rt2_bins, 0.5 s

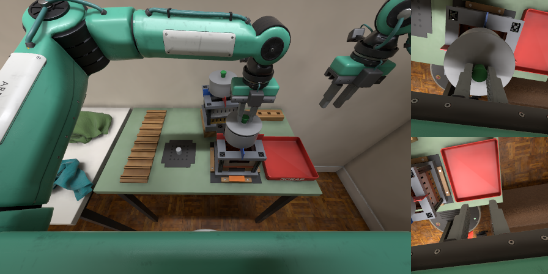R 483 -365 305, 0 0 -100, 0 -100 0, 30. L 473 -124 258, 0 0 -100, -2 -100 -1, 22. Base. Head 0 50. Camera 132 -3 575, 64 0 -77, 0 -100 0

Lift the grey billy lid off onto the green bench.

0 126 181 118 128 128 129 185 145 165 159 128 128 128 255 128 128 128 128 128
